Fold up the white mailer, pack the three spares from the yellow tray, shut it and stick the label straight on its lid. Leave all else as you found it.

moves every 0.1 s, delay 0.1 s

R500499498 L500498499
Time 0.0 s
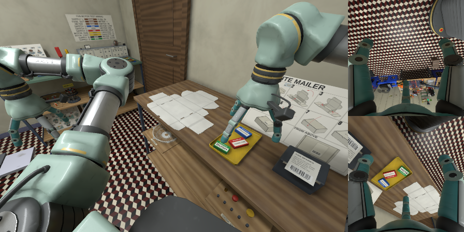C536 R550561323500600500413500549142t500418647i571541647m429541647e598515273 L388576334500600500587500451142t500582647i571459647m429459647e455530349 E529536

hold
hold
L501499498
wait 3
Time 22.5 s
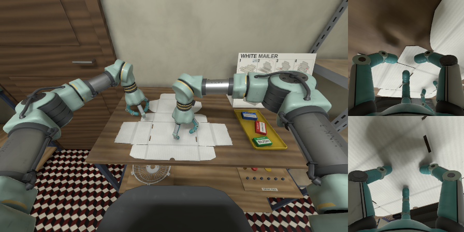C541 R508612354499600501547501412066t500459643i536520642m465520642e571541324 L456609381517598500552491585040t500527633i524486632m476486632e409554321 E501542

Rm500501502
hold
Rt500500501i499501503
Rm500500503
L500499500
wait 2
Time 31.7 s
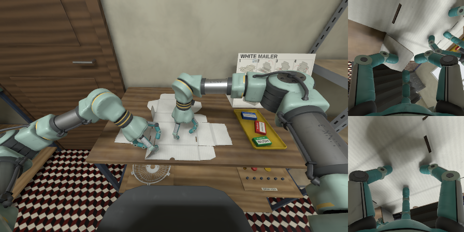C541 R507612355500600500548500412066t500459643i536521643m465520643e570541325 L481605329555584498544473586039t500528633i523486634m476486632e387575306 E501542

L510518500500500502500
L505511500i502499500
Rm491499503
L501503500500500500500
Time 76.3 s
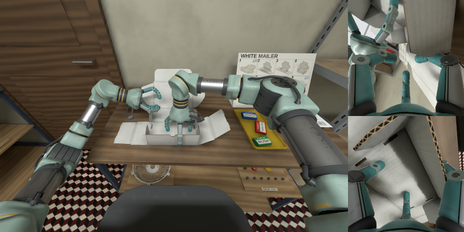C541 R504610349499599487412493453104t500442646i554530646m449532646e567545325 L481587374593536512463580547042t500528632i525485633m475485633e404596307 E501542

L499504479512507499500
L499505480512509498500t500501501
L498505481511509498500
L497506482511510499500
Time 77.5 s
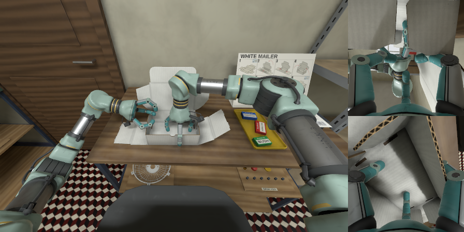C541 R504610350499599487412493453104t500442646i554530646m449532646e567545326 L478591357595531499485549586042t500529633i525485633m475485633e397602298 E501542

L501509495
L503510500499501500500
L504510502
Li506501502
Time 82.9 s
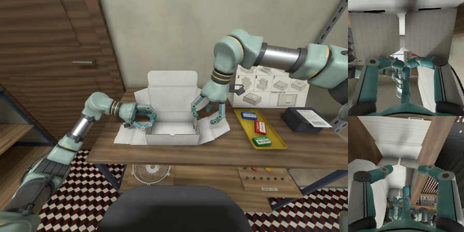C541 R532579347486599504461499408067t500458646i536521646m464520646e600527309 L477593356594534498486545588010t500511629i507491629m486491632e396601298 E501542

R531497509510478503500
R530497511510478502500
R529497513511478502500
R529496514511478502500
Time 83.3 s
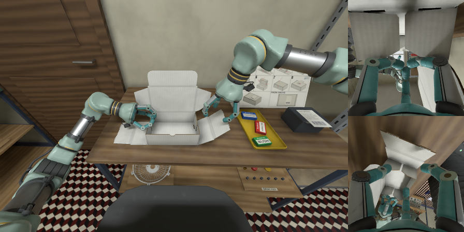C541 R542578351481597512486509401071t500457646i538522647m462522646e609529303 L477593356594534498486545588010t500511629i507491629m486491632e396601298 E501542

R529496513511478501500
R530497512512479501500
R531501509513480502500
R532506506515481503500
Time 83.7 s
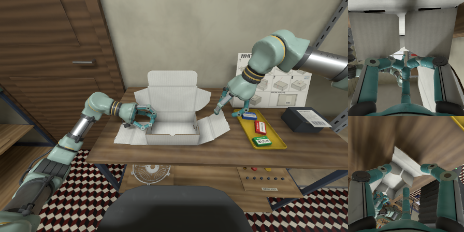C541 R552577355475595519510522403071t500457646i538522647m462522646e617531296 L477593356594534498486545588010t500511629i507491629m486491632e396601298 E501542

R533511504516483505500
R533516503517485507500
R528525502517486510500
R522535502516486512500
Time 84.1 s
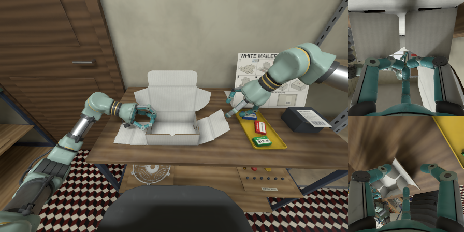C541 R562582357464588531525541412071t500457646i538522647m462522646e627540285 L477593356594534498486545588010t500511629i507491629m486491632e396601298 E501542

R512547502515486513500
R504553503513487514500
R500541502509491510500
R499523501
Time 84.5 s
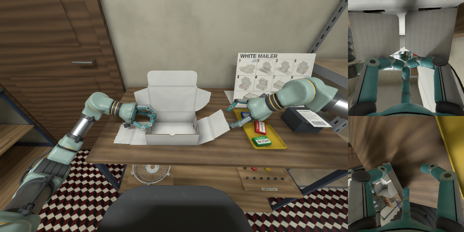C541 R564598358447576536530557424071t500456646i538522647m462522646e633553277 L477593356594534498486545588010t500511629i507491629m486491632e396601298 E501542

hold
hold
hold
R499499500500500500500
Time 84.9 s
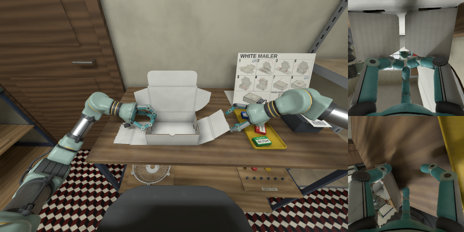C541 R564600358445575537530559425071t500456646i538522647m462522646e633554276 L477593356594534498486545588010t500511629i507491629m486491632e396601298 E501542

hold
R492502501500498504500
R480508502500494511500
R471509502500493515500
R469505503500493514500
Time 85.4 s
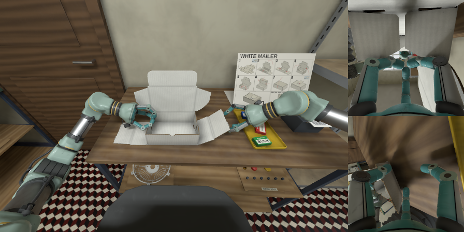C541 R560602358437569534528562427071t500456646i538522647m462522646e632557278 L477593356594534498486545588010t500511629i507491629m486491632e396601298 E501542

R469499502501495511500
R468496502501496509500e491508514
R465488501500496508500e491502515
R462477501500496507500
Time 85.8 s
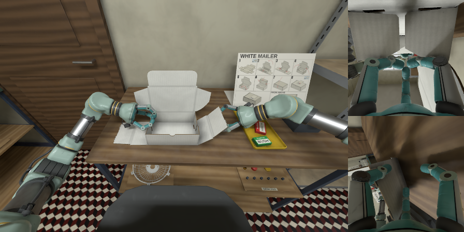C541 R549601359427561531525566429071t500457646i538522647m462522646e630561282 L477594356594534498486545588010t500511629i507491629m486491632e396601298 E501542

R462470501500497506500
R462472501500497506500
R464480500
R465487500500500500500
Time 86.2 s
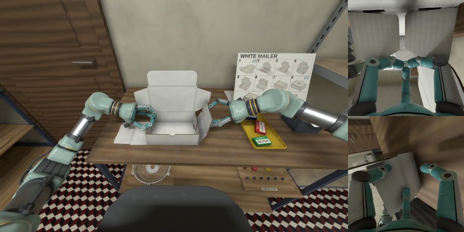C541 R538593359423557528523567429071t500457646i538522647m463523646e627559286 L477593356594534498486545588010t500511629i507491629m486491632e396601298 E501542

R468493499500501497500m498499501
R473497499500502495500
R479501499500503495500
R483503500m496499501
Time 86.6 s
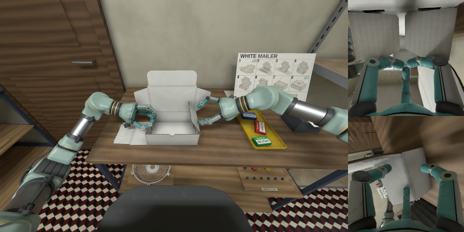C541 R529591359424559529524566429070t500457646i538522647m466523646e623557292 L477593356594534498486545588010t500511629i507491629m486491632e396601298 E501542

R483507500500502497500
R482509501500502497500m491498502
R481509501500502496500m491500502
R480507500500503495500m493504502
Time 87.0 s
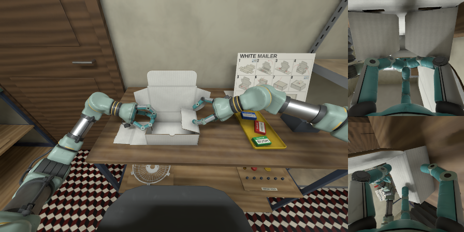C541 R524592359427562530525565428070t500457646i538522647m462517646e620555296 L477593356594534498486545588010t500511629i507491629m486491632e396601298 E501542

R483504500501503495500m495504501
hold
R495501500m498504500
Rm500504500
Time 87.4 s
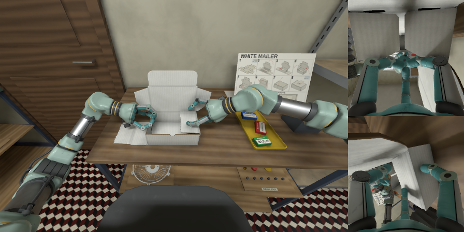C541 R520593359431564532526564428074t500457646i538522647m457519647e617554299 L477593356594534498486545588010t500511629i507491629m486491632e396601298 E501542

R498500500500500500500
Rm502504500
Rm502505500
R499501500t500504495m505503498
R499502500t500508492m512498489
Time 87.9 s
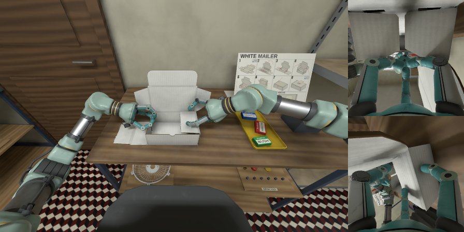C541 R520593359431564533526564428074t500457646i539522647m458520647e617554299 L477593356594534498486545588010t500511629i507491629m486491632e396601298 E501542

R499503501500499500500t500511488m512497489
R499504500t500507492m512496489
R498504500t500501498m506499495
R498504499t500498501m505500497
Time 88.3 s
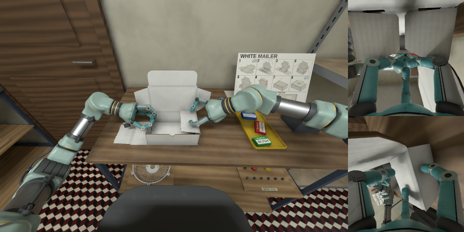C541 R520594359430564532526564428057t500468634i539522647m470515634e617554299 L477593356594534498486545588010t500511629i507491629m486491632e396601298 E501542

R498504499
R498504498t500500499i499500500
R498504498t500502498
R498504497t500502497i499501500
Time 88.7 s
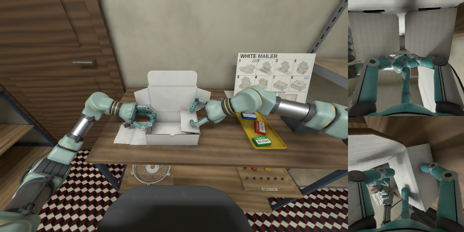C541 R519595358431564532526564428057t500466635i540521647m472513632e617555299 L477593356594534498486545588010t500511629i507491629m486491632e396601298 E501542

R499504497t500502498
hold
Ri499501500m501503501
hold
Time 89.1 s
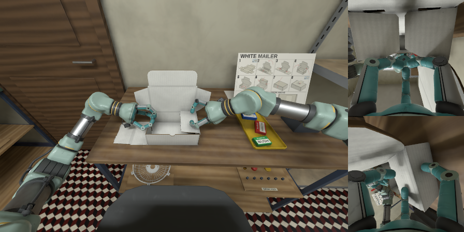C541 R519595358430564532526564428055t500468633i541521647m473512632e617555299 L477593356594534498486545588010t500511629i507491629m486491632e396601298 E501542

Rt500501500
Rt500500503i493498499m504501499
Ri491497499m506500499
Rt500500502i491497499
